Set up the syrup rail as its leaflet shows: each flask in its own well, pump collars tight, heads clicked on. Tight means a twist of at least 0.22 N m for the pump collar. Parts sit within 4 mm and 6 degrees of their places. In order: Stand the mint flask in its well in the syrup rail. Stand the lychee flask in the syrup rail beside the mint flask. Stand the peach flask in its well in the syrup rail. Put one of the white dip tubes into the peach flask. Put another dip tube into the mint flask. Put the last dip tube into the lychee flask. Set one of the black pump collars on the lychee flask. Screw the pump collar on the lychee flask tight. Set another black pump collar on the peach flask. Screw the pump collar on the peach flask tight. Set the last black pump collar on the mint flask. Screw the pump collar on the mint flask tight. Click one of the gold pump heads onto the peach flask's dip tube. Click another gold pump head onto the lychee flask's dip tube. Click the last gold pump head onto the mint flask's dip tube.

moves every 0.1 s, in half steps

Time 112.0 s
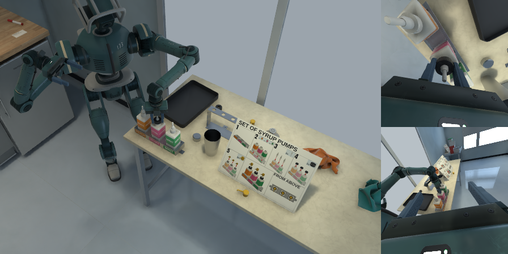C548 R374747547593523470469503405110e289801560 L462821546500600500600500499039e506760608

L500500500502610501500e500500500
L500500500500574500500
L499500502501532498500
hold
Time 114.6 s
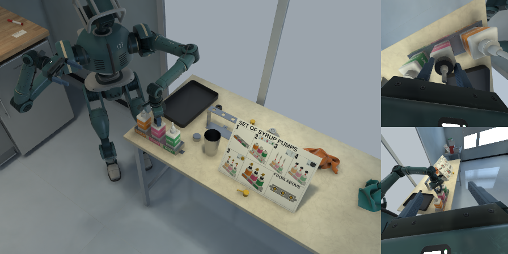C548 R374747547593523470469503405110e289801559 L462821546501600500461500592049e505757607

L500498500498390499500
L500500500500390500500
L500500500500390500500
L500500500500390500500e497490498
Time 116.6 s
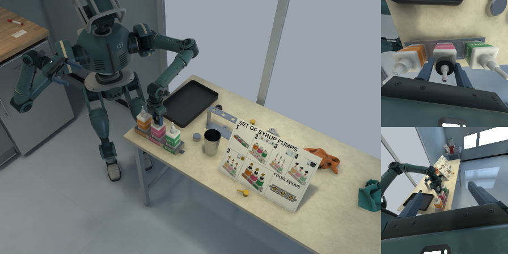C548 R374747547593523470469503405110e289801559 L462821547500600500561500421049e503750607

L500500500500500500484
hold
hold
hold
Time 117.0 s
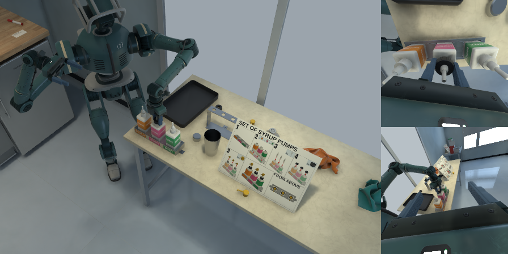C548 R374747547593523470469503405110e289801559 L462821546500600500561500421039e503750607

L500500500500504500500
L500500500500538500493
L500500500502582501504
L500502500500606503500
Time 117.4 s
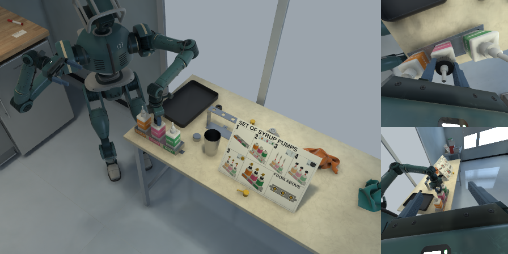C548 R374747547593523470469503405110e289801559 L462821546500600500536500407039e504751607

L500502500499612502500
L499500502500614500500
L500502500500612500500
L500502500502612501500e502504501
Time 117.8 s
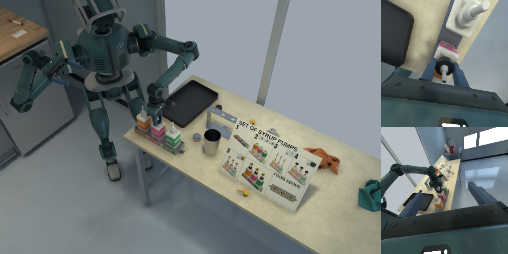C548 R374747547593523470469503405110e289801559 L462821546500600500446500416039e505754607

L500502500502614501500
L499502502502614501500
L499502502500612503500
L499502502500612503500
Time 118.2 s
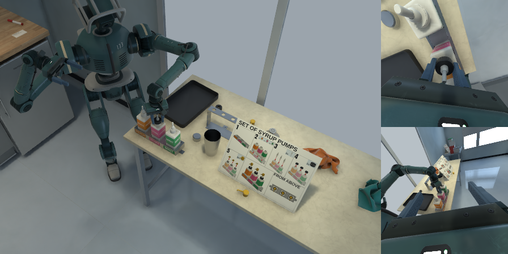C548 R374747547593523470469503405110e289801559 L462822546500600500402500483039e505755607

L499502502502614501500
L498502499502614501500e500500500
L498502499500612503500
L499502502500612503500
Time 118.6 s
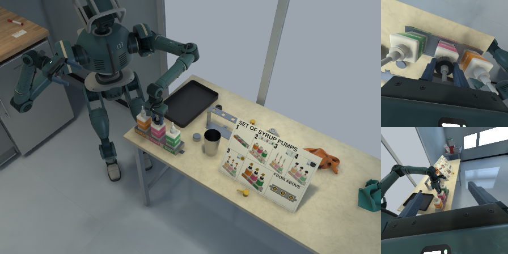C548 R374747547593523470469503405110e289801559 L462822546501600500421501561039e505756607

L499502502500614503500
L499502502502614501500
L499502502502612501500
L500502500502612501500
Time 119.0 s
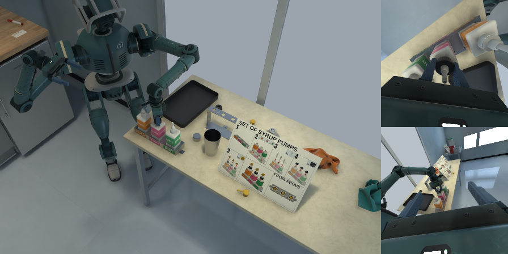C548 R374747547593523470469503405110e289801559 L462822546501600499492501600039e506758608

L500502500502612501500e500502500
L500502500502612501500
L500502500502614501500
L500502500502614501500
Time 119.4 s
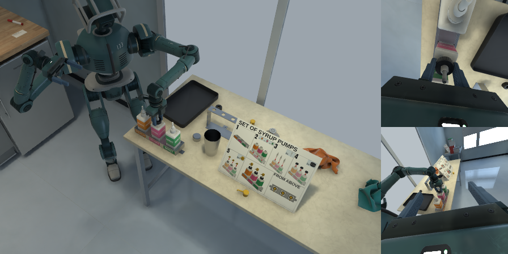C548 R374747547593523470469503405110e289801559 L462822546500600499569501573039e506759608

L500502500502612501500
L500502500502612501500e500500500
L500502500502614501500
L500502500500614500500
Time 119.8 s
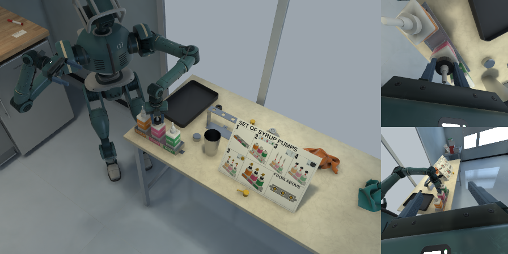C548 R374747547593523470469503405110e289801559 L462822546500600500600500498039e506760608

L500502500500610500500
L500502500500576500500
hold
L500502500500506500500
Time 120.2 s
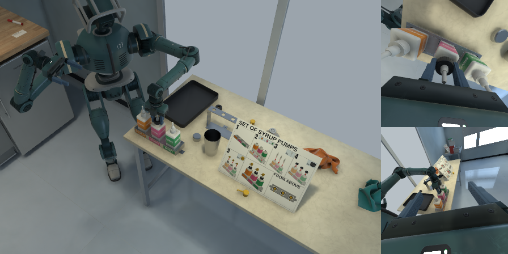C548 R374747547593523470469503405110e289801559 L462822546500600499590500456039e506761608

hold
L500502500500500500510
hold
L500500500
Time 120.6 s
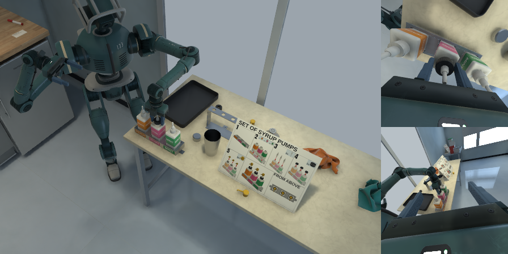C548 R374747547593523470469503405110e289801559 L462822546500600499590500455049e506761608

hold
L500498500500498500500
L500500500500464500500
L500500500500422500500
L500500500500400500500e498492499
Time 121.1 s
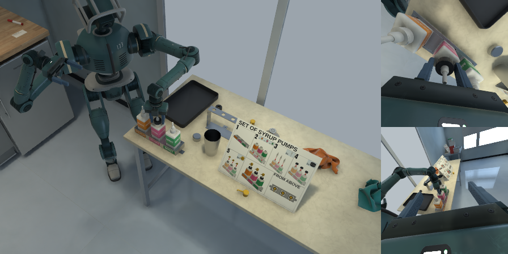C548 R374747547593523470469503405110e289801559 L462822546500600499600500491049e506761608

L500500500502396501500
L498500499500394500500
L500500500500394500500
L500500500500394500500
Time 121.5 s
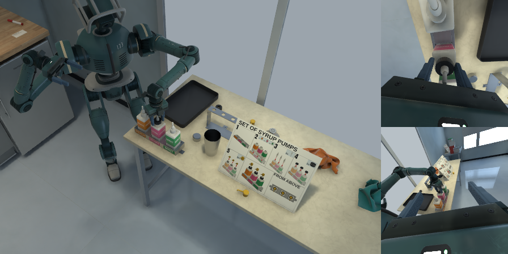C548 R374747547593523470469503405110e289801559 L462822546499600499583501555049e506760608

L500500500500392500500e498492499
L500500500500392500500
L500498500500394500500
L500500500500394500500
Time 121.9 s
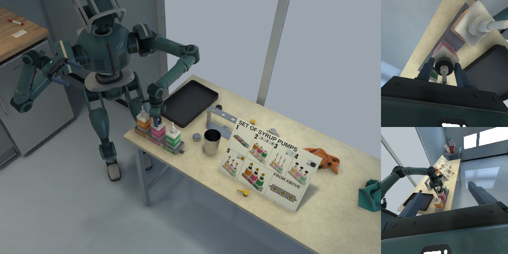C548 R374747547593523470469503405110e289801559 L462822546499600499509501600049e506759608

L500500500500394500500e497490498
L500500500500394500500
L500500500500394500500
L500500500500394500500
